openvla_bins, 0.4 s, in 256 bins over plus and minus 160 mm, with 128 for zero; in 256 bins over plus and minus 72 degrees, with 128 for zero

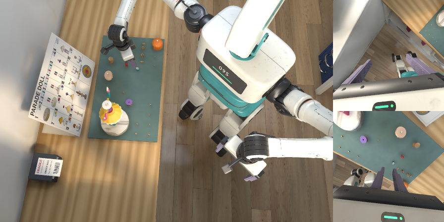R -165 -242 1427, 14 28 95, -35 -88 31, 30. L 237 185 1036, -2 33 94, -69 -69 23, 128. Base. Camera 1436, 2 -33 -94

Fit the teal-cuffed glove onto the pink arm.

137 125 198 130 137 138 61 128 128 128 128 128 128 255 128 128 128
